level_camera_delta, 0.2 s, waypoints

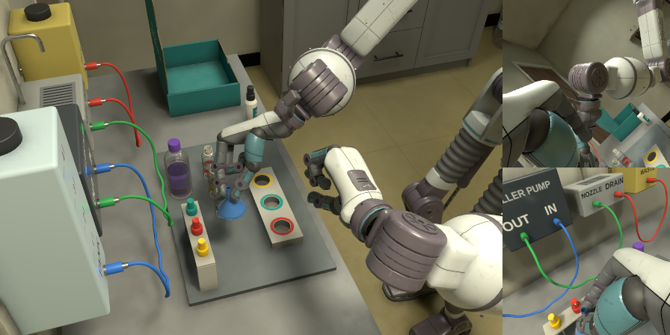R -53 714 719, -25 74 -63, -86 13 49, 0, tips 21 47 153, 24 72 154, 8 55 79. L 96 636 651, -45 71 54, 13 65 -75, 9, tips 22 -37 153, 23 -79 154, 9 -54 93. Base. Camera 901, -1 67 74, 100 2 0

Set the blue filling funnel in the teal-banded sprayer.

R510470530494501450501t501510497i502490497m500500500 L490490530486518535501t500501500i500499500m500500500 B500500500
